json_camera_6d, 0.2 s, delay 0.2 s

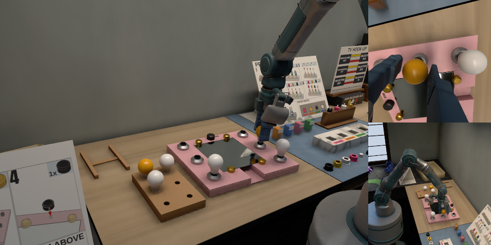R 272 49 1015, -5 92 39, 2 39 -92, 54. Base. Camera 514, 4 -92 -39
{"arm": {"position": [0.272, 0.049, 1.015], "rotation": [0.999, 0.033, 0.041, 0.024, 0.394, -0.919], "gripper": 0.054}, "base": [0.000, 0.000, 0.000]}

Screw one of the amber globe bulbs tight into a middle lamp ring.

{"arm": {"position": [0.288, 0.046, 1.024], "rotation": [0.681, -0.261, 0.684, 0.731, 0.292, -0.616], "gripper": 0.054}, "base": [0.000, 0.000, 0.000]}
